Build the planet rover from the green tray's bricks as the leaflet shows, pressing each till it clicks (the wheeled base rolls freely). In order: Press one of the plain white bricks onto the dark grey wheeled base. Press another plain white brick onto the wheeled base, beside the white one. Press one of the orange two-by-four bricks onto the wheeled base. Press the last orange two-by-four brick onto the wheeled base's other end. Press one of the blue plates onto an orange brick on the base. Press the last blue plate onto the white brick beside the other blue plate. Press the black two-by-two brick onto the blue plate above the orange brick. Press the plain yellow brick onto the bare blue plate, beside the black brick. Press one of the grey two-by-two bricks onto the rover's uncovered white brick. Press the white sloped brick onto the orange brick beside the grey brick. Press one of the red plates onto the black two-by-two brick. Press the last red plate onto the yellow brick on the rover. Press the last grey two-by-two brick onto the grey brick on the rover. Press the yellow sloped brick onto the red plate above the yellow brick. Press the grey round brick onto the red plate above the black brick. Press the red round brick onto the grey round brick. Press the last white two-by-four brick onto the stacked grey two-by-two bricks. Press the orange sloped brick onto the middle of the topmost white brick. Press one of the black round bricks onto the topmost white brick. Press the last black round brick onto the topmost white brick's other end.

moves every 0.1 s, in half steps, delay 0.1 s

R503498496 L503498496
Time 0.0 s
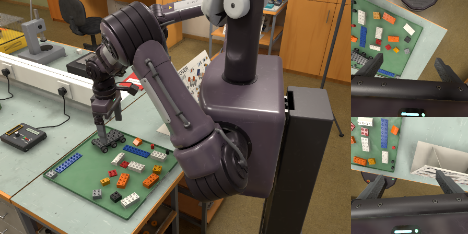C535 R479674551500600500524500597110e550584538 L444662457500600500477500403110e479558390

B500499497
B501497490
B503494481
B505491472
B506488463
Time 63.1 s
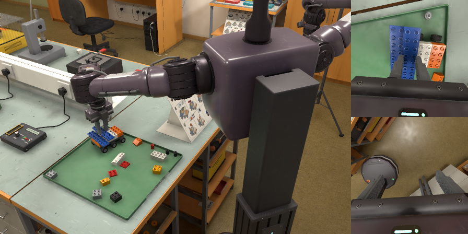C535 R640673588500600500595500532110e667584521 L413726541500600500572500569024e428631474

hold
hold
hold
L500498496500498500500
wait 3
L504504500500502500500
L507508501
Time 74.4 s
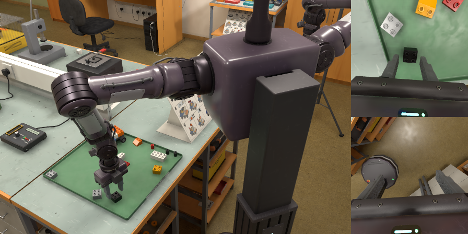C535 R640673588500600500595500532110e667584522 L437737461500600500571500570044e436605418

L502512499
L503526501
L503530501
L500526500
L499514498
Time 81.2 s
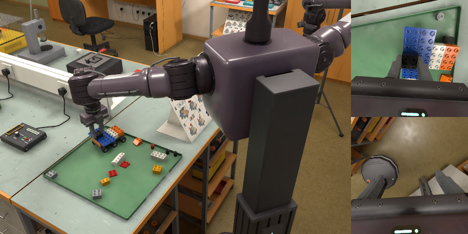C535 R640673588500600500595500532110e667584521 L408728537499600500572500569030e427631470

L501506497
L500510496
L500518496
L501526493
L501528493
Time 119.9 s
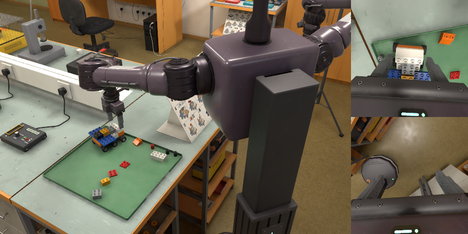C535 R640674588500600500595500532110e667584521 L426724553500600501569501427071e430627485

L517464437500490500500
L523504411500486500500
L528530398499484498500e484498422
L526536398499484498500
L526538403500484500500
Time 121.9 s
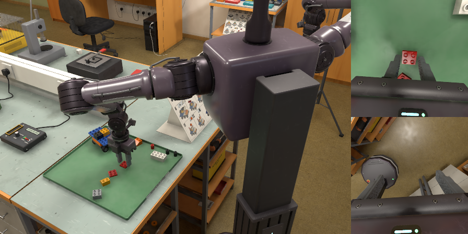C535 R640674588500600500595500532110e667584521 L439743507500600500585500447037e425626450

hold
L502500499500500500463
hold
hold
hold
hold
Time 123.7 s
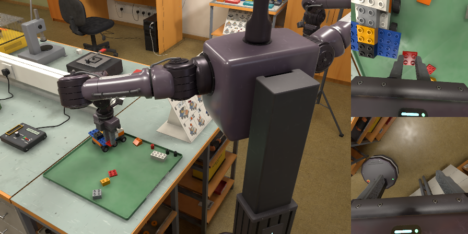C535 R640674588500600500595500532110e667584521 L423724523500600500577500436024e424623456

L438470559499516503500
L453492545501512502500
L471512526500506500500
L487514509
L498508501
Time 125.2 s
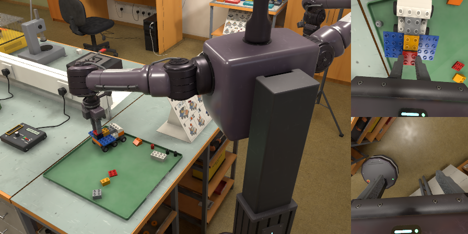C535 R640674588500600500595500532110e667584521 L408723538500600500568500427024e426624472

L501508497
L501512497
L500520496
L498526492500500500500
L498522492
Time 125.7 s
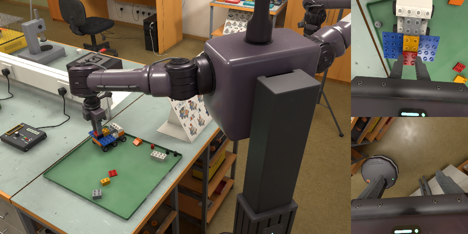C535 R640674588500600500595500532110e667584521 L409724538500600500568501427024e426625472

hold
hold
L499510494
L498500496499500498510
L501498497499500498508
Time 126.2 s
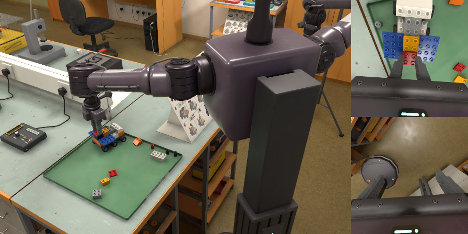C535 R640674588500600500595500532110e667584522 L408724538500600501568501427024e426625472

L501498497
hold
hold
hold
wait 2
L502478499
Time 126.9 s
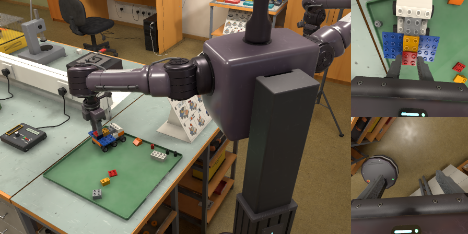C535 R640674588500600500595500532110e667584521 L408724538500600500568500427032e426625472

L503460494501502502505
L515466468501508502500
L528484438500514500500
L534502423500518500500
L537520415500520500500
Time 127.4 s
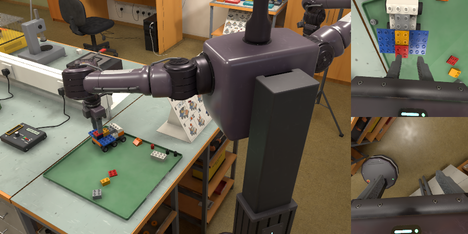C535 R640674588500600500595500532110e667584521 L412718529499600501562501422036e424622458

L537530415499520498500
L538534417499520498500
L537536420500520500500
L537538420500520500500
L534540426500518500500
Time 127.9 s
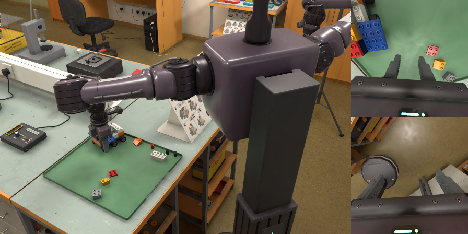C535 R640674588500600500595500532110e667584521 L422726508499600500548501412037e426621443

L529540435500516500500
L518538457500510500500
L509534479500504500500
L504520491
L501504497
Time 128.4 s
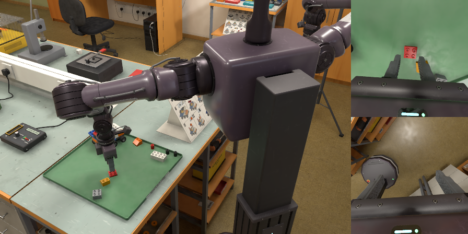C535 R640674588500600500595500532110e667584521 L428736494499600500537500407037e427620436

hold
hold
L502512499
L503524501
L502526499
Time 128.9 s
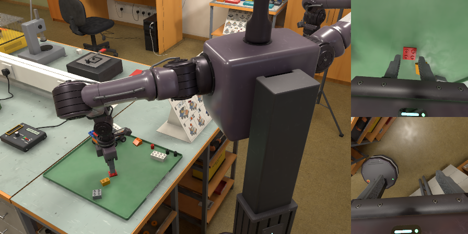C535 R640674588500600500595500532110e667584521 L428738494499600500537500407037e427621437

L501520497
L502512499
L501504497
hold
hold
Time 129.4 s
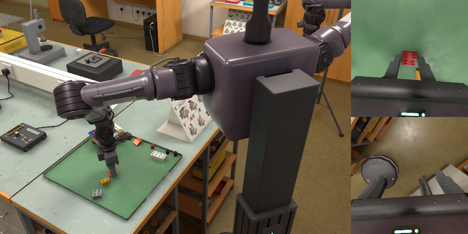C535 R640674588500600500595500532110e667584521 L429743494499600500537500407037e426622439

L500500500500500500463
hold
hold
hold
hold
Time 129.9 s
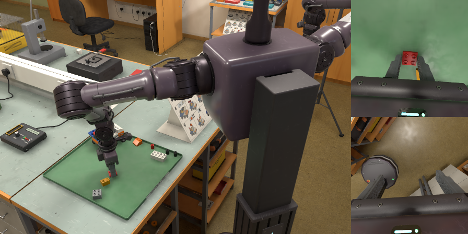C535 R640674588500600500595500532110e667584521 L428743494499600500537500407027e426622440

hold
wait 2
L498480505500498500500
L497460515500496500500
L490450537500492500500
L482446561500486500500
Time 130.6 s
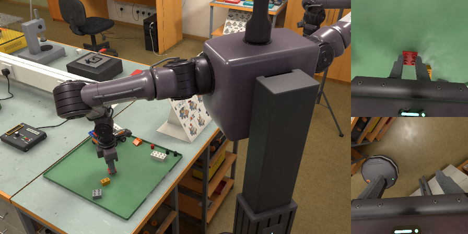C535 R640674588500600500595500532110e667584521 L428739496499600500538500408024e426622439

L478446575500482500500
L476448580500482500500e489500557
L475452581500482500500e491494565
L474452584500482500500e495496573
L476456583500480500500e499502575
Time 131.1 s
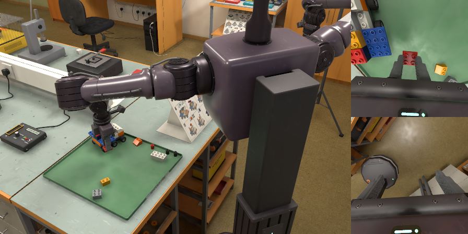C535 R640674588500600500595500532110e667584521 L422725517500600500552501415024e425621450

L477460585500480500500
L476466583500482500500
L477476577501482502500
L486504550501488502500
L494528519
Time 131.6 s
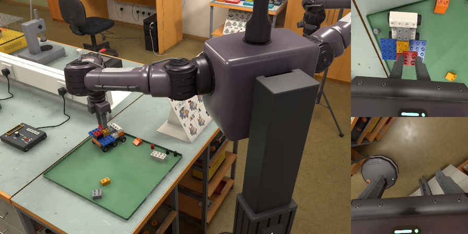C535 R640674588500600500595500532110e667584521 L415715540500600500567500426024e426622471

L498526501
L499510498
hold
L501500497
hold
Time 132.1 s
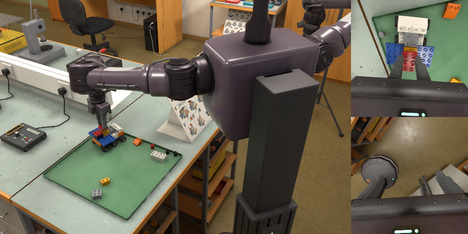C535 R640674588500600500595500532110e667584521 L414720543499600500568501427024e427623475

hold
L504504498
L504508500
L504508500
L501508497
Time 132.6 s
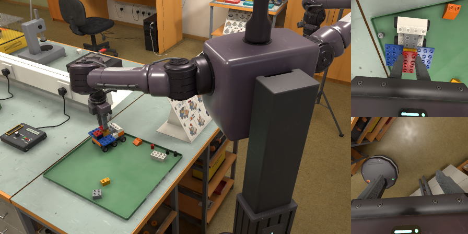C535 R640674588500600500595500532110e667584521 L414721543499600500568501427024e427624475

L498506496
L499504498
L501504497
L501504497
L501508497
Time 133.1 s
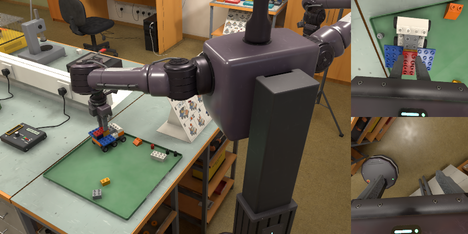C535 R640674588500600500595500532110e667584521 L414723543499600500568501427024e427625476

L501512497
L500518496
L498526492
L498522492
hold
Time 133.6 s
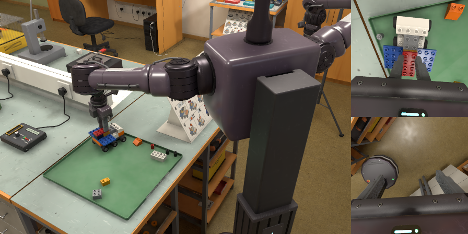C535 R640674588500600500595500532110e667584521 L414724543499600501568501427024e427625476

hold
L499510494
L500500496497498499510
L501498497497498499508
L501498497
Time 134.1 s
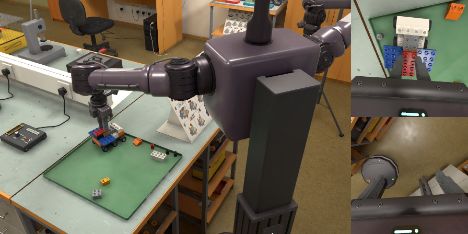C535 R640674588500600500595500532110e667584521 L414724543499600500569501427024e427625476

hold
hold
hold
hold
hold
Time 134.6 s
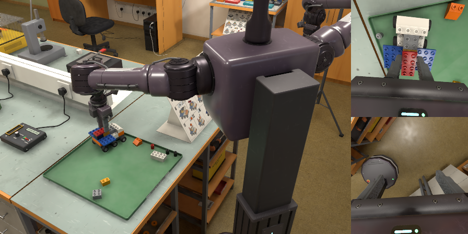C535 R640674588500600500595500532110e667584521 L414724543499600500569500428032e427625476

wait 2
L501476497
L502456490500498500509
L503462458502486499500
L505484423500474500500
L505500402500466500500
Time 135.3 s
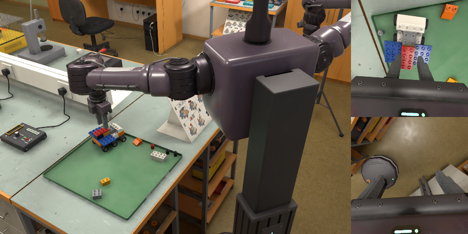C535 R640674588500600500595500532110e667584521 L414718540500600500572501431037e426623470

L504510401500464500500
L504516401500464500500
L505518402500464500500
L506520400501464497500
L506522400501464497500
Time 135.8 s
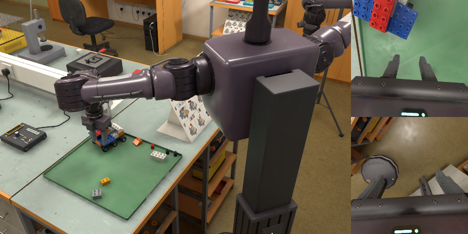C535 R640674588500600500595500532110e667584521 L416720513499600500591501459041e425621446

L506524400500464500500
L507524401500464500500
L507526401500464500500e524486433
L506528400500464500500e528488438
L505530407500466500500e527486448
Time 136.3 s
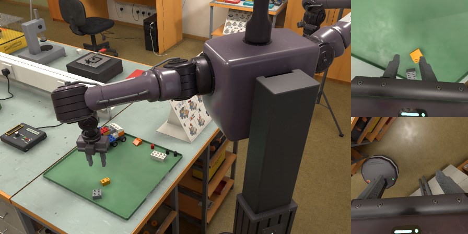C535 R640674588500600500595500532110e667584521 L418728483500600500600500496041e433616421

L505534414500468500500e523486461
L504536439500478500500
L503530467500490500500
L501516488500496500500
L500506496
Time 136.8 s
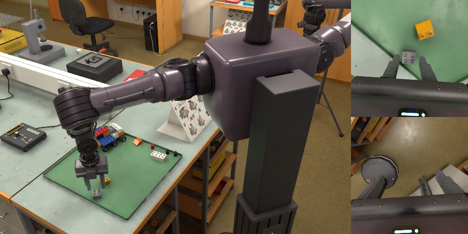C535 R640674588500600500595500532110e667584522 L419736467500600500599500517041e436614416

hold
hold
L502512499
L502526499
L502528499
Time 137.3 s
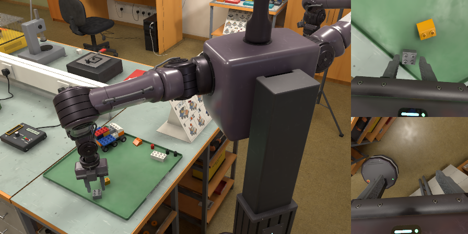C535 R640674588500600500595500532110e667584522 L418738466500600500598501517041e435614418

L500522500
L502512499
hold
L501500497
L501500497502500499460
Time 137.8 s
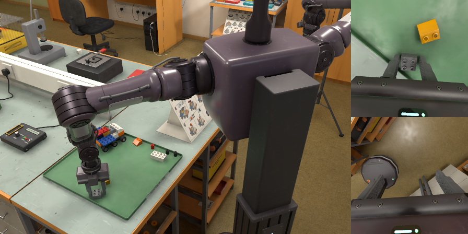C535 R639674588500600500595500532110e667584522 L419743466500600500599500517041e433616421

hold
hold
hold
hold
hold
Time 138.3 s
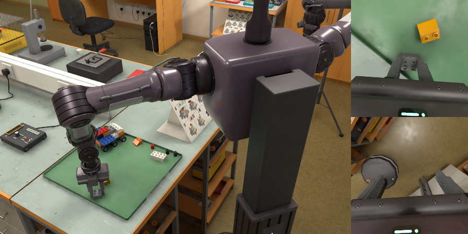C535 R640674588500600500595500532110e667584522 L419744466500600500599500517030e433616421

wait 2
L502476499
L501452506500502500500
L502446535500512500500
L503450571498524501500
L503458593498532501500
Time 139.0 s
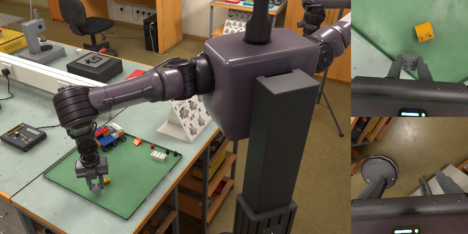C535 R640673588500600500595500532110e667584522 L419736469500600501599500513030e435614418

L504464602500536500500
L502468603500536500500
L503470600500534500500
L505472599500534500500
L504472602500536500500
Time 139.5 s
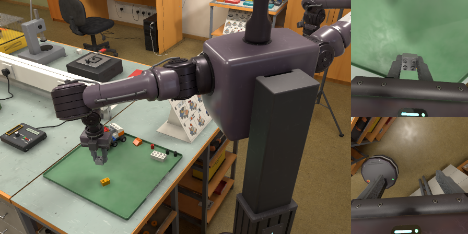C535 R639674588500600500595500532110e667584522 L419726497500600500598500481030e428619433

L504474602500536500500e484514590
L505476604500536500500e490506593
L503478605501536502500e496504601
L504480602501536502500e504504597
L503484600501534502500e511504598
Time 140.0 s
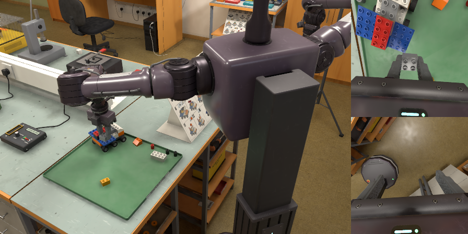C535 R640674588500600500595500532110e667584521 L420719526500600500586500448030e424622458

L502490594500532500500e518502599
L503502571500526500500
L502514542501516502500
L499516516
L501508502502502499500
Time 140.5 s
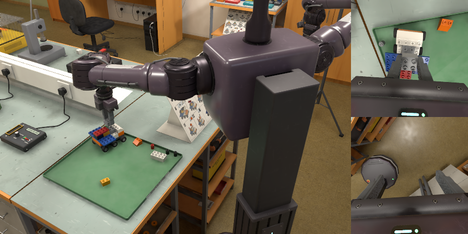C535 R640674588500600500595500532110e667584521 L420719548499600500569500428030e428623480

L501502497
hold
L499500498
hold
hold
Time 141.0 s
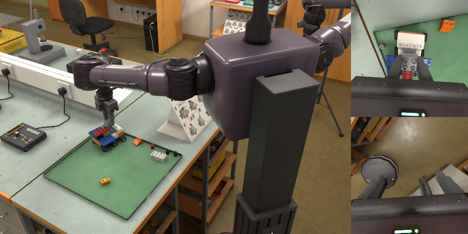C535 R640674588500600500595500532110e667584521 L420720549500600500569500427030e428623480

L504502500
L507508501
L504516500
L499520498
L499516498
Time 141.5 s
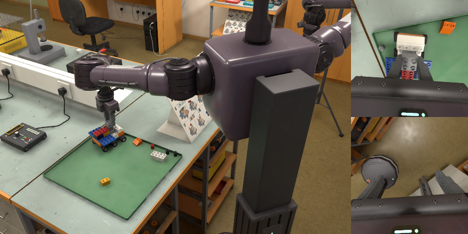C535 R640674588500600500595500532110e667584521 L421722549500600500569500427030e429624481

L501508497
L501504497
L500504496
L498506496
L498512496
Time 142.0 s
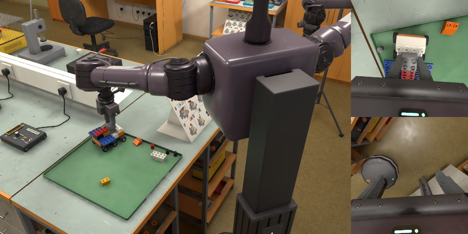C535 R640674588500600500595500532110e667584521 L421725549500600500569500427030e429625482

L500520496
L499528494
L496530493
hold
hold
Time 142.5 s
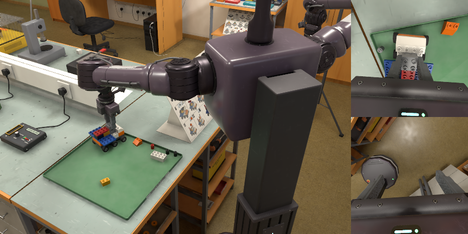C535 R641674588500600500595500532110e667584521 L421725550499600500568501427030e429626483

hold
L497520495
L497514495
L498506496
L500500496
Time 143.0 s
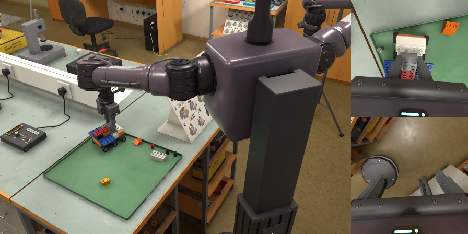C535 R640674588500600500595500532110e667584522 L421725550500600500569500427030e429626483

L501496497
L501494497
hold
L500496496
L500498496
